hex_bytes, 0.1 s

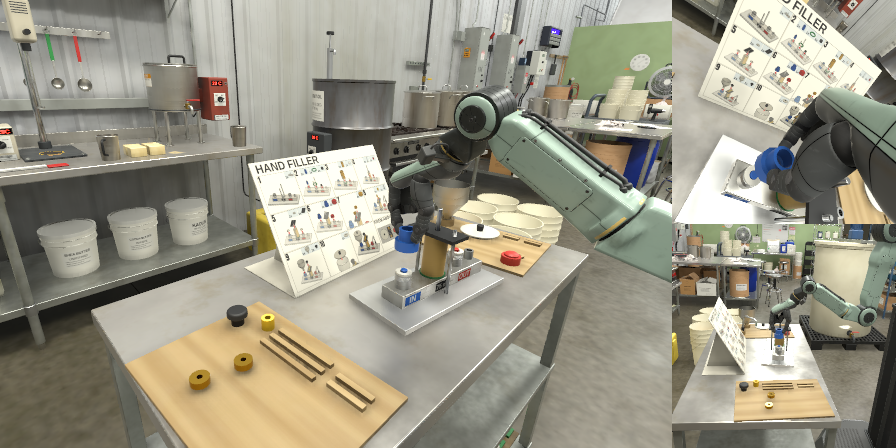R 147 270 684, 1 100 1, -49 -1 87, 15, tips 20 32 148, 21 79 150, 8 53 77, -14 51 68. Base. Camera 437, 1 36 93, 100 -3 0

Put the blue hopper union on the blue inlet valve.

8037F7875800800800FFF800800800800800800800800800800800800800800800
